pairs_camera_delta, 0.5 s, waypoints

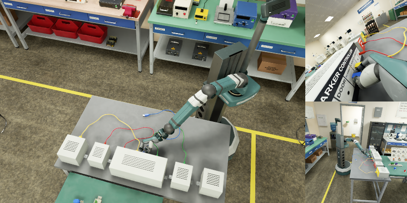R -55 346 1580, -27 91 -31, -94 -18 29, 0, tips 9 44 121, 15 67 126, 6 46 63. Base. Camera 2369, 0 -61 -79

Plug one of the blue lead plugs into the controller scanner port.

position x=-1 y=-1 z=+0 rotation rx=-0.2 ry=-0.4 rz=+0.3 thumb thumb_x=+14 thumb_y=+43 thumb_z=-32 index index_x=+14 index_y=-58 index_z=-40 middle middle_x=+0 middle_y=-1 middle_z=+0 | base forward=+0 left=+0 turn_left=+0.1
